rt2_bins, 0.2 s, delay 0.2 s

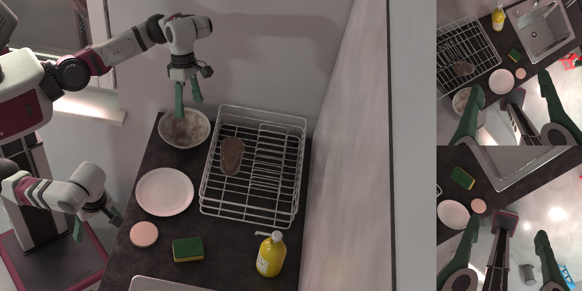R 526 57 341, 0 0 -100, 0 -100 0, 100. L 391 420 466, 40 -10 -91, 46 -84 30, 100. Camera 1255 -162 1594, -49 39 -78, 57 82 6

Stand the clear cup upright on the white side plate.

0 128 128 128 128 128 128 0 132 169 80 122 146 165 0
